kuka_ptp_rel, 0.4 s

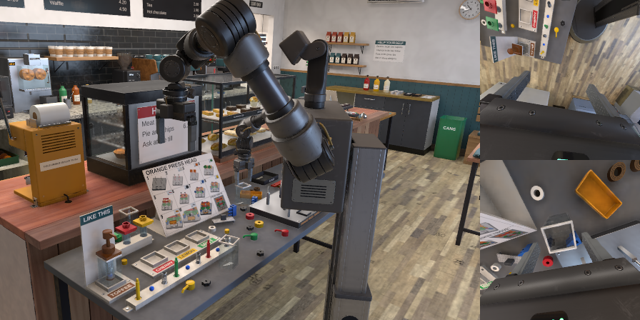R joints 82 81 -119 66 -54 13 -60, 330 -739 139, 0 0 -100, -64 -77 0, 82. L joints 149 19 -122 111 -60 47 -121, 441 159 564, 0 0 -100, -87 50 0, 110. Torso joints 910. Base. Camera 140 1241 856, 10 -95 -29, -99 -12 3

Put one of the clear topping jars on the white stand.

R: PTP_REL {A1 -1.08, A2 -0.56, A3 -0.18, A4 -0.43, A5 1.18, A6 0.41, A7 0.49}
L: PTP_REL {A1 -0.03, A2 -0.06, A3 -0.03, A4 -0.09, A5 0.00, A6 0.02, A7 -0.05}
